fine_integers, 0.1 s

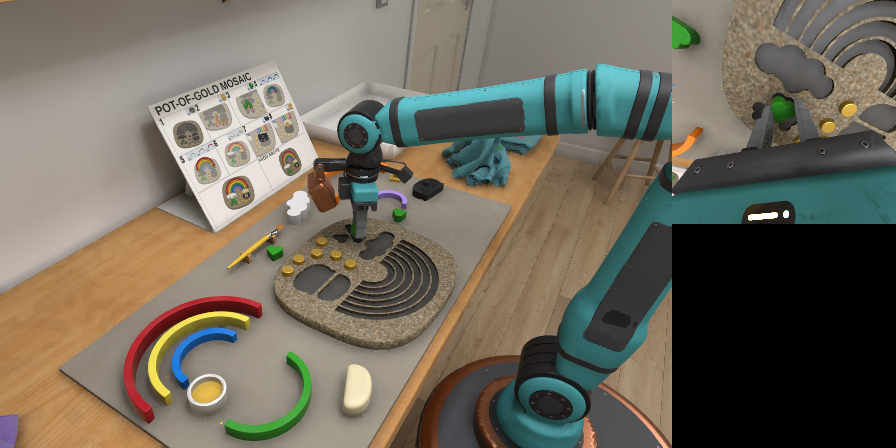R 472 186 61, -1 1 -100, -82 57 1, 29. Camera -124 783 645, 61 -55 -57, -65 -76 2
47202,18572,6091,14564,-27809,-123,2917

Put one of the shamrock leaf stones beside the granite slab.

47148,18581,5485,14562,-27812,-125,0
